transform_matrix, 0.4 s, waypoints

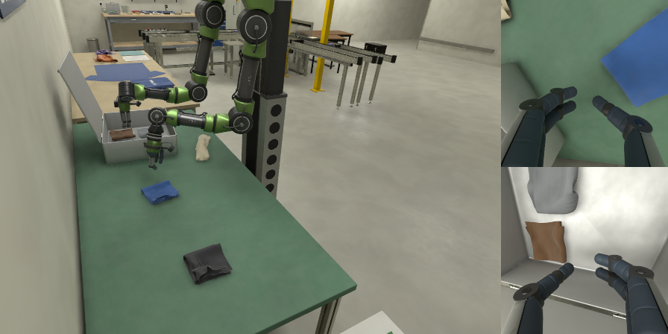R 537 -338 145, 8 -21 -97, -6 97 -22, 30, tips 0 -24 146, 12 23 147, -12 23 147. L 471 76 97, -7 -33 -94, 57 76 -31, 23, tips 0 20 146, 12 -19 147, -12 -19 147. Base. Camera 689 1330 817, -42 -75 -51, -88 47 4
right matrix: -0.995 -0.059 0.084 0.537 -0.076 0.974 -0.212 -0.338 -0.070 -0.217 -0.974 0.145; gripper: 0.030; thumb: 0.000 -0.024 0.146; index: 0.012 0.023 0.147; middle: -0.012 0.023 0.147
left matrix: -0.821 0.567 -0.066 0.471 0.554 0.764 -0.330 0.076 -0.137 -0.308 -0.942 0.097; gripper: 0.023; thumb: 0.000 0.020 0.146; index: 0.012 -0.019 0.147; middle: -0.012 -0.019 0.147
base: 0.000 0.000 0.000

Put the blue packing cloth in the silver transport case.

right matrix: -0.980 -0.160 0.122 0.539 -0.171 0.982 -0.085 -0.235 -0.106 -0.104 -0.989 0.174; gripper: 0.035; thumb: 0.000 -0.027 0.146; index: 0.012 0.025 0.147; middle: -0.012 0.025 0.147
left gripper: 0.022; middle: -0.012 -0.020 0.146
